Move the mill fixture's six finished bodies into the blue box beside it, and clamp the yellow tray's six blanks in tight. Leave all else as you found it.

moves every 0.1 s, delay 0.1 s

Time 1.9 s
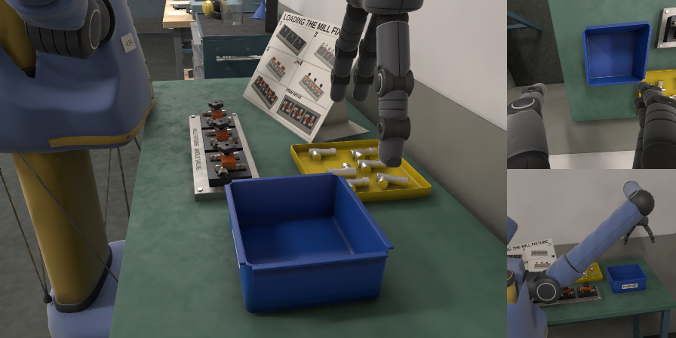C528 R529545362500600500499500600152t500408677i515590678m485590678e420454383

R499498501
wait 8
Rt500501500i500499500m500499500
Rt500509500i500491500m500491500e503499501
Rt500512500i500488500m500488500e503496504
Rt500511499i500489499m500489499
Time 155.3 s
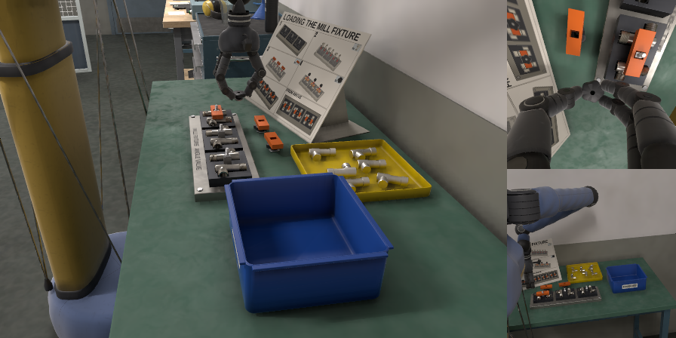C528 R490596538500600500401499483028t500474675i515525677m485524677e513466442

R510520517500540499500e500522511
R506521512500527499500e499518505
R502523506500512500500
R500518502500503500500
R499511501
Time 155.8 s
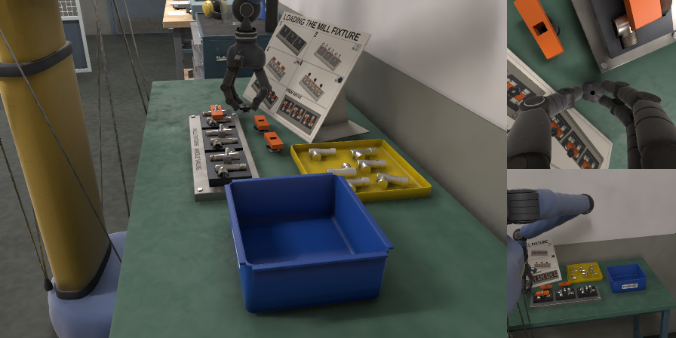C528 R494608544499600499405500533028t500474675i515525677m485524677e514477448

R499506501
R499504501
hold
R499500501
hold
hold
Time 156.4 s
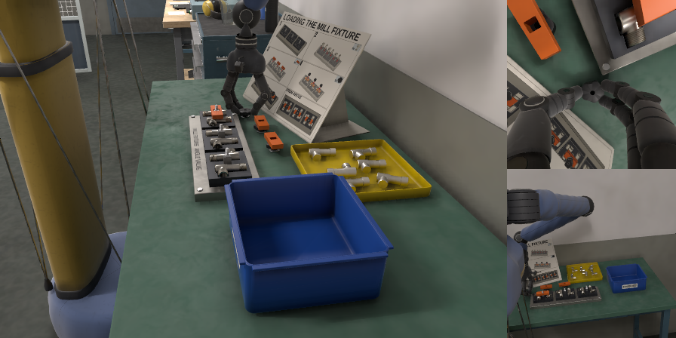C528 R494610544500600500405500532028t500474675i515525677m485524677e513480448

R499499501
hold
hold
hold
R499499501
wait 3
R499500501t500513496i500489496m500491497
R499501501500501500500t500505499i500496499m500496499
Rt500499500i500501500m500501500
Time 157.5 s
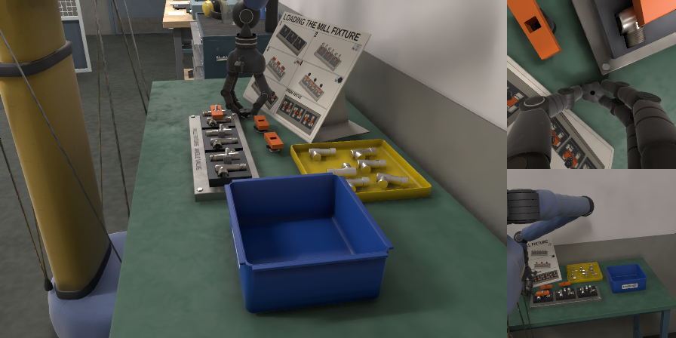C528 R494610544500600500405500532028t500474675i515525677m485524677e513480448

R499499501t500498500i500502500m500502500
R499492501t500497500i500503500m500503500
R498483500t500497500i500503500m500503500
R496475497499503500500
R493472492498507501500t500497500i500505500m500505500
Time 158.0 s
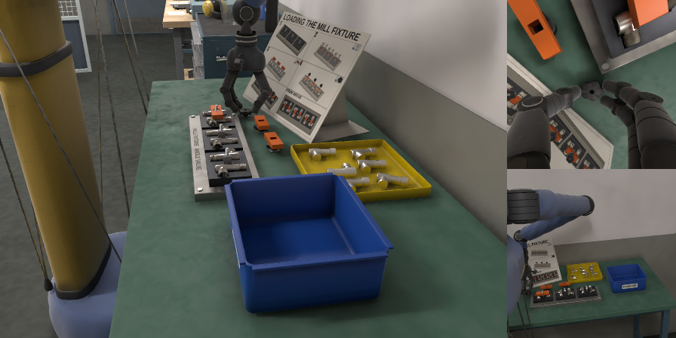C528 R494607544500600500406500533036t500470676i515528677m485527677e513478448

R486470483496515503500t500488501i500513501m500514501
R480470473494523505500t500480501i500521501m500521501e501468489
R476473466492529507500t500479500i500521500m500521500e501461486
R474478462492531509500m500514500e492471475
R473489462493530510500t500494500e481491461
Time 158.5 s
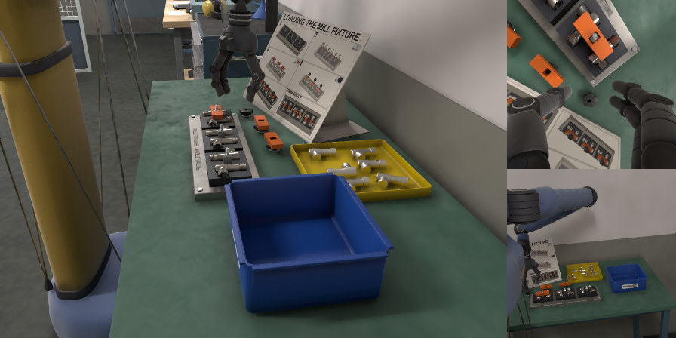C528 R486593533493600494421498561075t500450677i515548678m485547678e514464442

R475499464495528509500i500502500e475501457
R481504472497522508500
R487503482498515506500
R492501491498508503500
R495500496499504502500
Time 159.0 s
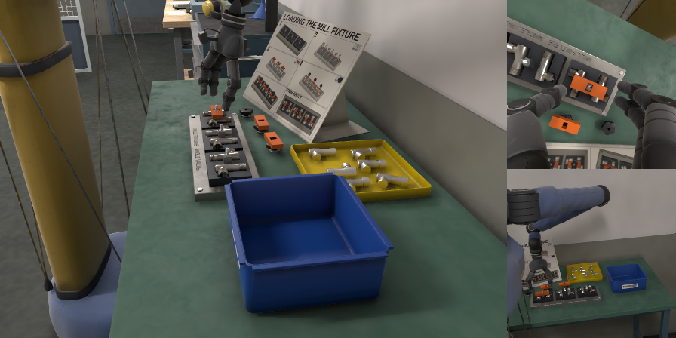C528 R475591516476597494455494589087t500444677i515554678m485554678e504463425

R497500499499502501500
hold
R499499501
hold
hold
hold
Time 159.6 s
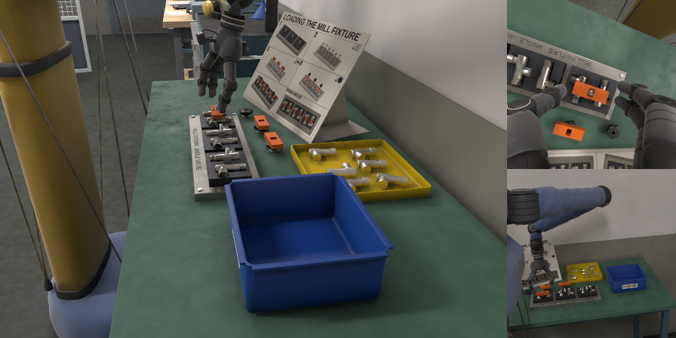C528 R473592515474596494459495591087t500444677i515554678m485554678e502464424

hold
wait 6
R499506501
R499514500
R499517500
R499514501
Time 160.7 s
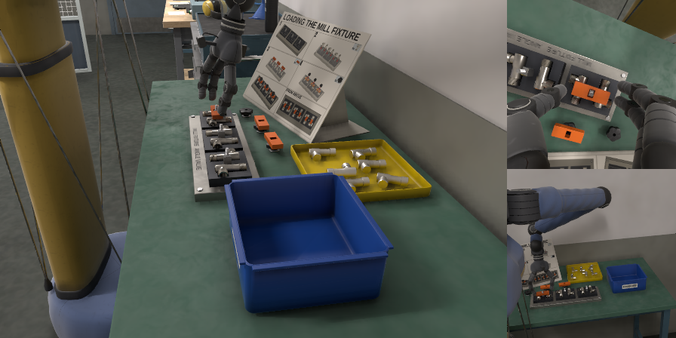C528 R473595515474596494459495591087t500444677i515554678m485554678e502466424

R498509501
R499505501t500504500i500496500m500496500
Rt500512500i500488500m500488500
Rt500512500i500488500m500488500
Rt500501500i500499500m500499500
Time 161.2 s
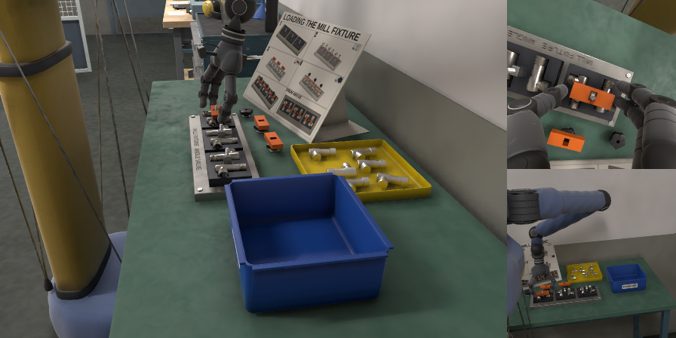C528 R474600514474596494459495591078t500449677i515550678m485550678e502469424

Rt500501500i500501500m500498500
R499499501t500508498i500497499m500493499
R499499501500501500500t500515498i500490499m500488499
Rt500513498
Rt500516497i500490499m500483498
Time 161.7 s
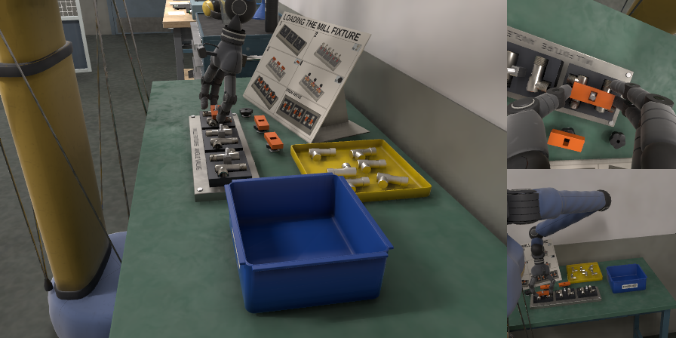C528 R474600514474596494460495591066t500455676i515540677m485548678e502469424

Rt500516497i500492499m500481497
Rt500516497m500480497
R498497502
R498489502e500491497
R499480502e500485495
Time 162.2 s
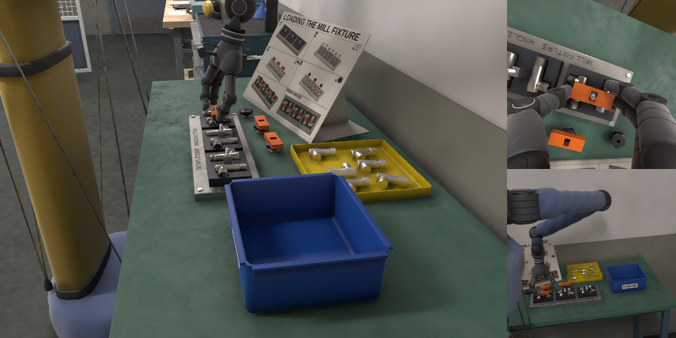C528 R473599514474596494460495591061t500456676i515531676m485548678e502469424

R501474504e501482496
R504474509e504483501
R514482523
R523494537t500514498i500501500m500481497
R529506545
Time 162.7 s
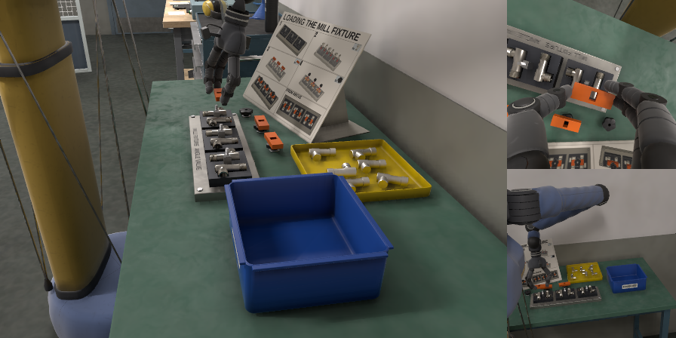C528 R477589521475597494460495591061t500456676i515531676m485548678e505462427

R529514545e521512541
R526521541e517515538
R521524535e513516533
R513525522e506518521
R506524510e501516510
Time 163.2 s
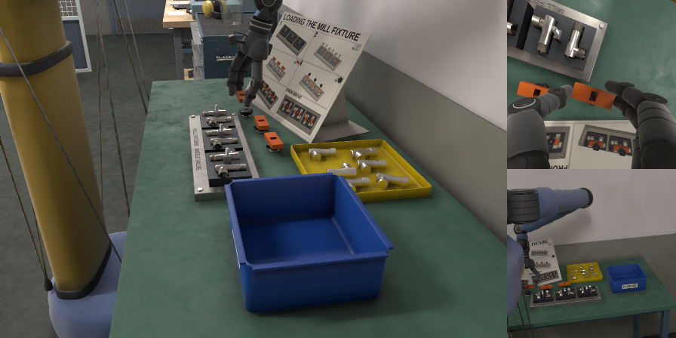C528 R492599541473596494460495591061t500456676i515532676m485549678e516468449

R501519503501500499500
R500512501
R498506501
R499504501
hold
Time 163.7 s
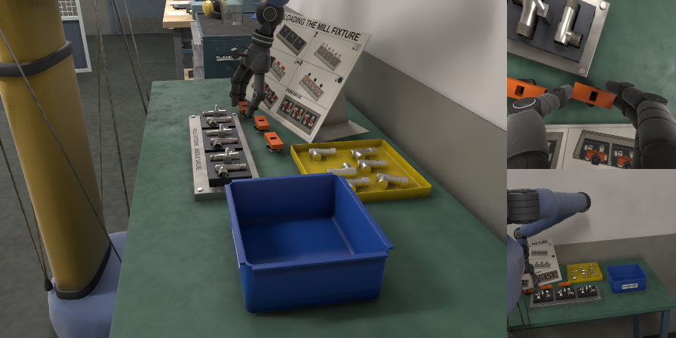C528 R492607543474596494460494591061t500456676i515532676m485549678e516474453

hold
R499499501
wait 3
R499498501
hold
hold
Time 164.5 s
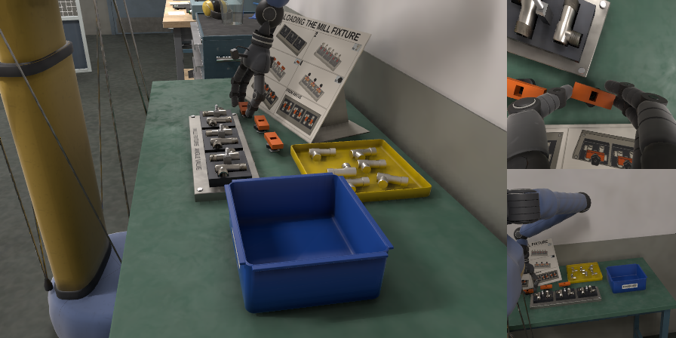C528 R492607543474596495460494591061t500456676i515532676m485549678e516475453

hold
Rt500513498m500481498
R499500501t500506499m500491499
Rt500499500m500501500
R499500500t500498500i500502500m500501500
Rt500497500i500503500m500502500
R499500501t500496500i500505500m500503500
R500498501t500492500i500515501m500508500
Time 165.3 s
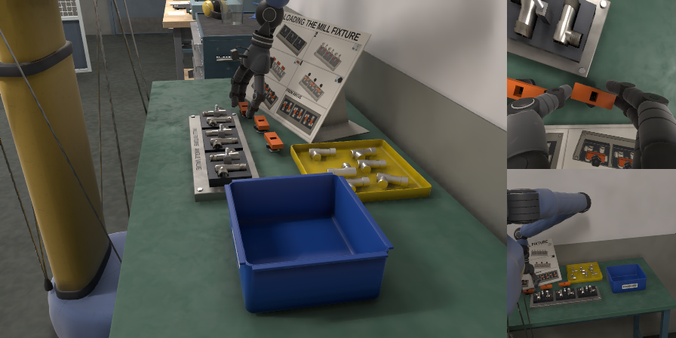C528 R492608543474596495460494591066t500454676i515534676m485551678e516475452

R499491501t500491500i500519501m500509500
R498483500500499499500t500504500i500506501m500495500
R492478496501493498500t500505500m500489500
R483477489502484496500t500505500m500488500
R472477481503473494500t500502500m500500499
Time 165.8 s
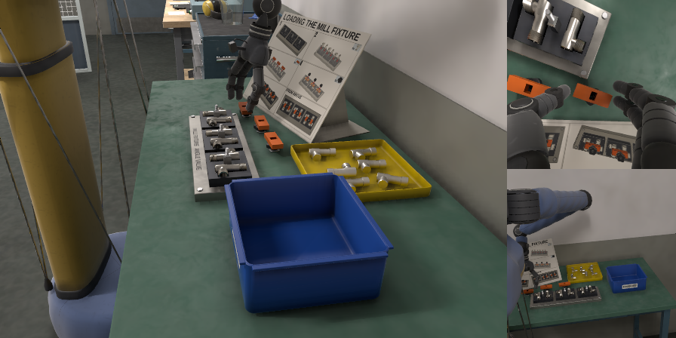C528 R491601541477597494453494588073t500452676i515546678m485550678e516471451

R465478475505465492500t500508500i500494500m500498500e495482481
R468484467507461492500t500502500i500499500m500498500e487484467
R476490461509460493500m500497500e475487449
R486497461509463495500m500497500
R494502463508468497500
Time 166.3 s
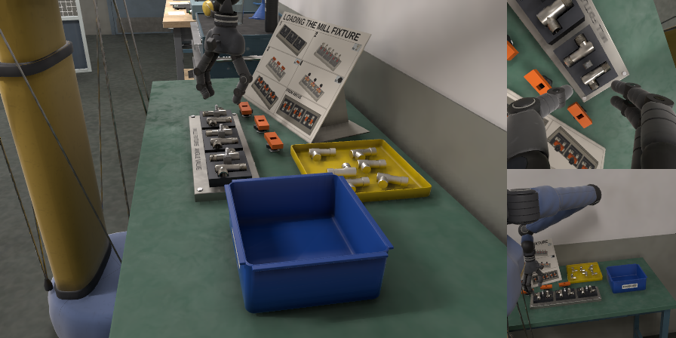C528 R477593525494600497409496540067t500455676i515543678m485546678e511463437

R498504470506475498500
R499503478505481499500
R500501487504487499500
R500500493502493499500
R499499497501497500500
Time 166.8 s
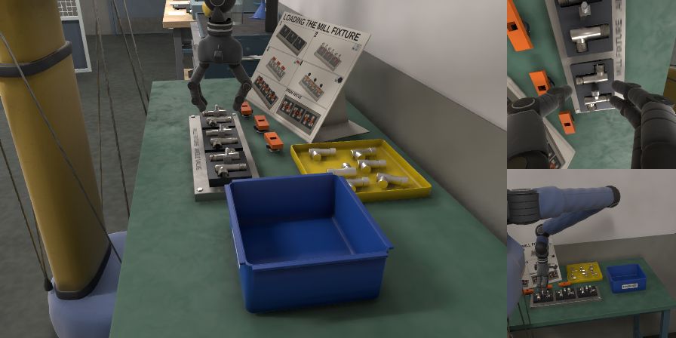C528 R477595512497600505400497504067t500455676i515544678m485545678e494462413

R499499499500499500500
hold
hold
R498499501500500500500
hold
R499499501
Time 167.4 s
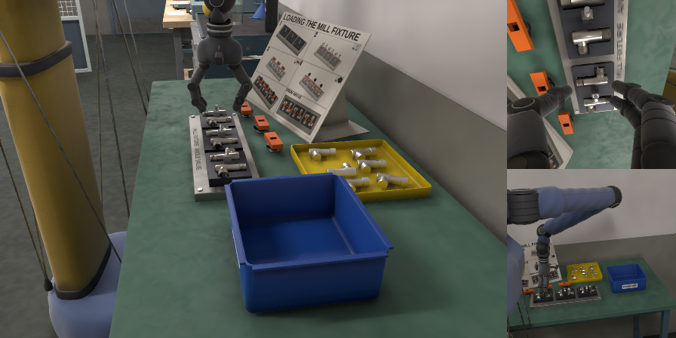C528 R477595511497600505400497502067t500455676i515544678m485545678e492462410

hold
hold
R499505501
R499511501
R499513501500499500500e497507497
R500510501e497505498
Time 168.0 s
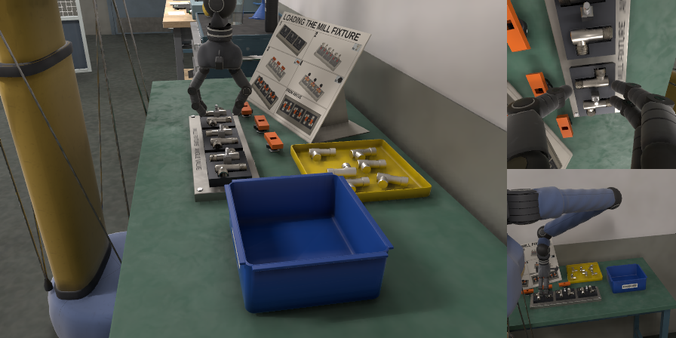C528 R476599511497600505400496502067t500455676i515544678m485545678e492464410

R500507501e496505497
R499505501t500504500i500496500m500496500e497503498
R498502501t500512500i500488500m500488500
Rt500503500i500500501m500498500
Rt500501500i500499500m500500499
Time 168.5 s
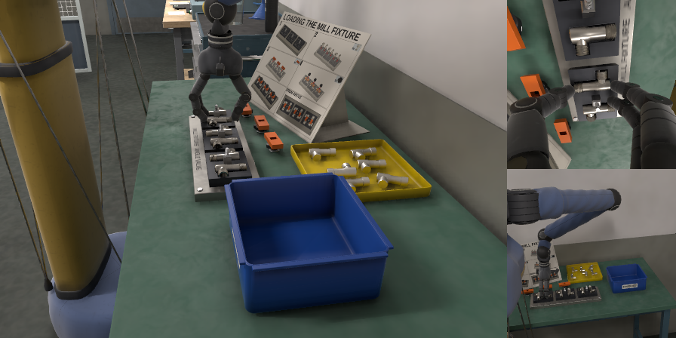C528 R477602511496600505400496501057t500460677i515541678m485538678e492466411

Rt500504499i500495499m500499499
Rt500509498i500492499m500495499
hold
Rt500510498i500488499m500493499
hold
Rt500510498i500487498
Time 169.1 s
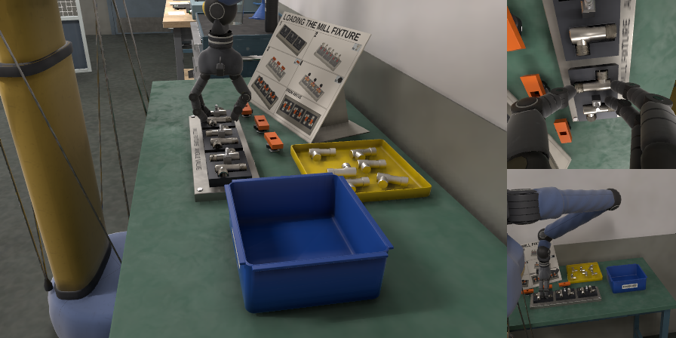C528 R477602511496600505400496501054t500462676i515542678m485534677e492466411

Rm500497500
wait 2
R499500501
R500499501
R500497501
R499494501
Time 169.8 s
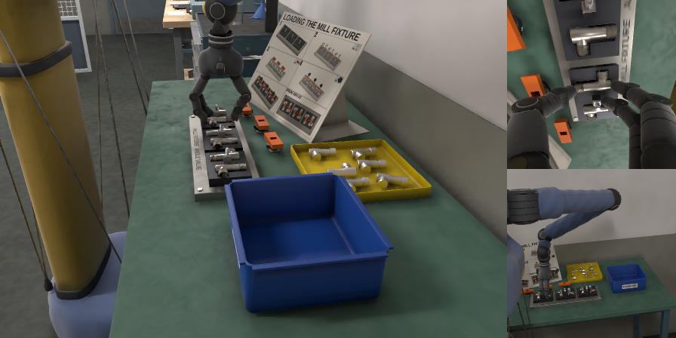C528 R477602511496600505400496501051t500462676i515542678m485529677e492466411

R499491501i500486498
R499490501
R500493499
R500496496
R501499493
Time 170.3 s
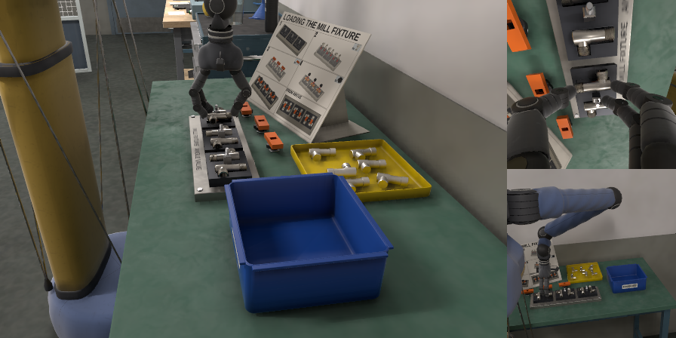C528 R477599510497600505400497501051t500462676i515542678m485529677e491464410

R501501492
R500504496
R499506499
R499507501
R499507501
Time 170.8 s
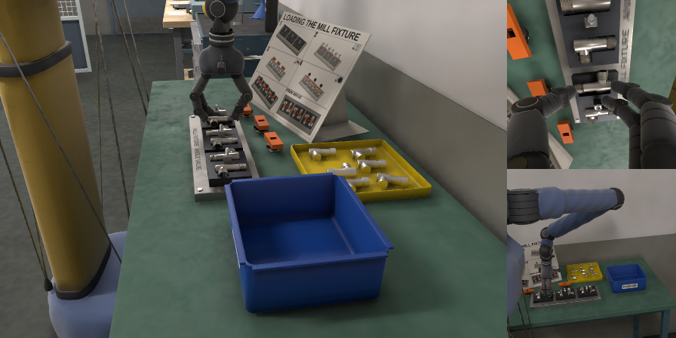C528 R478600508497600505400497501051t500462676i515542678m485529677e489464408

R498506501
R498502501
R498494500
R499485498
R502478489e486481482
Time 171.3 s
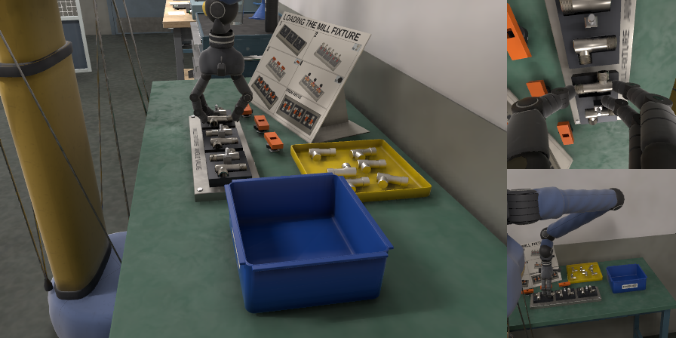C528 R478600507497600505400497501051t500463676i515542678m485529677e489465407

R506474478500501500500e476475474
R509473466e463472462
R510472458500501500500
R512472455
R513473455499501500500
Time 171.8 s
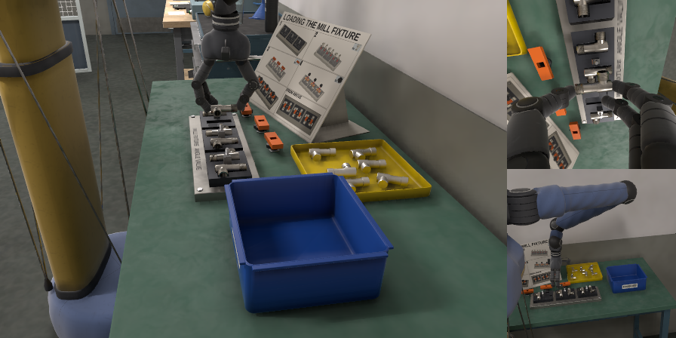C528 R482587491497600506400497502051t500463676i515542678m485529677e474453393

R514475455499502500500e450481467
R514478454e449485472
R514485453e451491475
R514492450499501500500e453496479
R515497449e457500482
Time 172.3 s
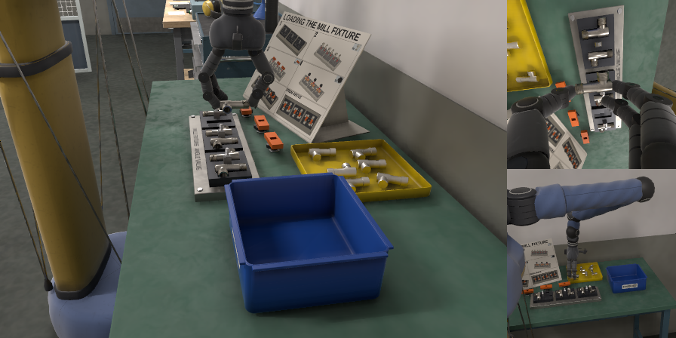C528 R489576466497600506400497504051t500463676i515542678m485529677e448444377

R515498449499502500500e459502485
R514498449e463501487
R514498449e468501490
R515498449499501499500e472501492
R515498449
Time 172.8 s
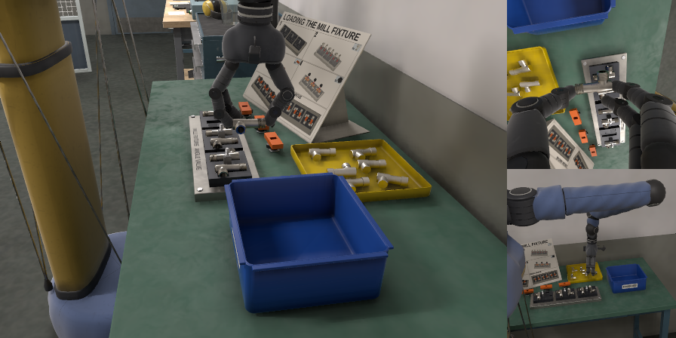C528 R497576438497600506400496506051t500463676i515542678m485529677e428444370

R514499449499502500500
R514499449
R514499448
R514499449499501499500
R514501449499502499500
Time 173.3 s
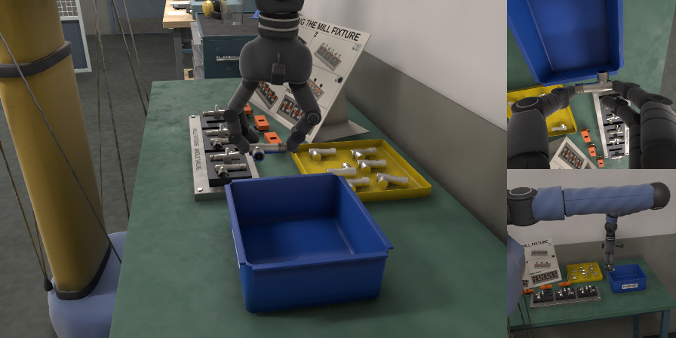C528 R505577409496600506400496508051t500463676i515542678m485529677e418445367

R514504450e502499500
R515506450499501499500e506498501
R515507450499501499500e510499501
R513507453e511499503
R511506458499501500500e515501504
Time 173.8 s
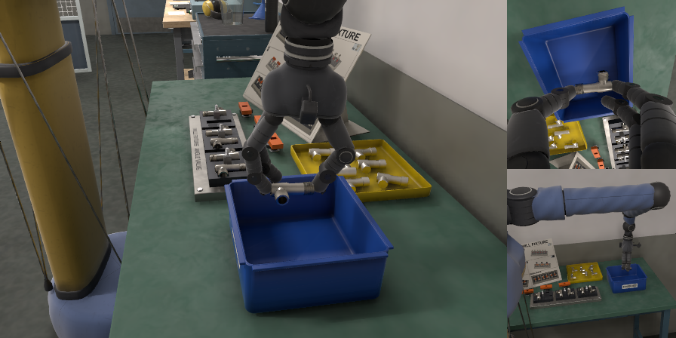C528 R513580382497600507401496511051t500463676i515542678m485529677e418445367

R508503469e512504504
R505501480e508507503
R502500489e505506502
R501499494e506502502
R501498498499501499500
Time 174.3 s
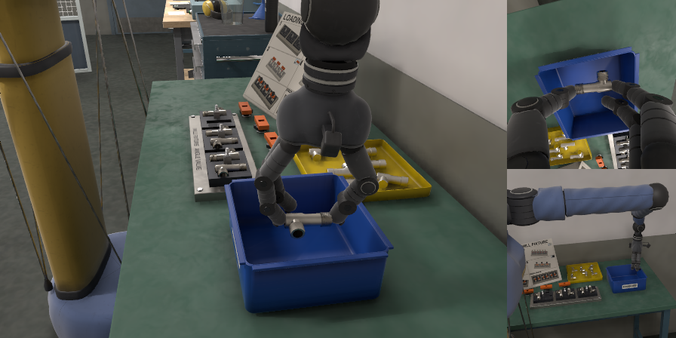C528 R517583369497600506401496511051t500463676i515542678m485529677e421447368

hold
hold
hold
hold
R496505501
R494514501500501500500
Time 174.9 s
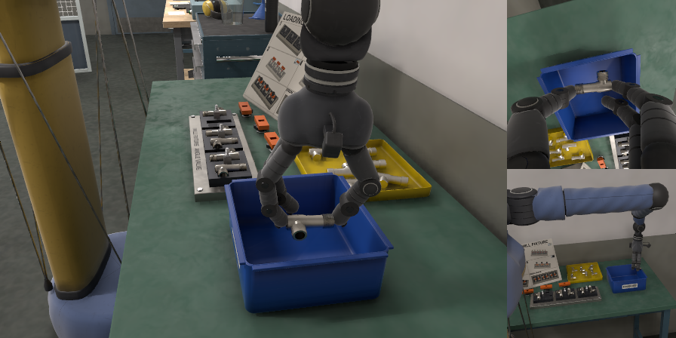C528 R517583368498600506401497512051t500463676i515542678m485529677e421447368

R495526501
R498533501499501500500
R499537500t500508499i500484497
R499536501
R498528501500500499500e518509505
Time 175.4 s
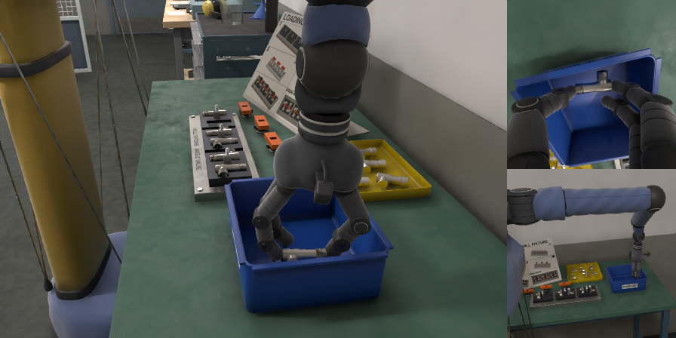C528 R516600368497600505401496514051t500462676i515542678m485529677e427450370

R498519502e515507504
R499510501e510506503
R498506500e508504503
R499504501
R499503501
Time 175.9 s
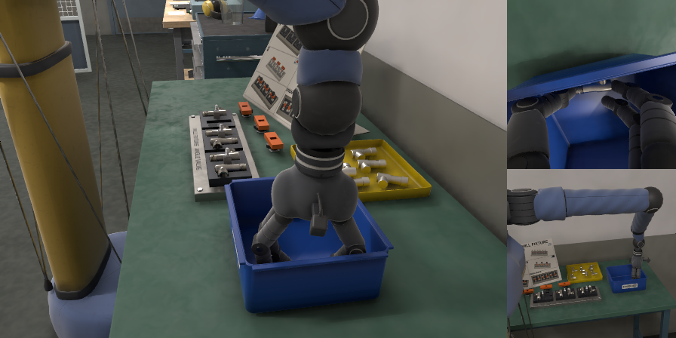C528 R516609368497600505401497514051t500462676i515542678m485529677e432453371

R499501502
R499499501
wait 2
Rt500507499i500489498
Rt500502500i500496500
Rt500499500i500501500m500501500
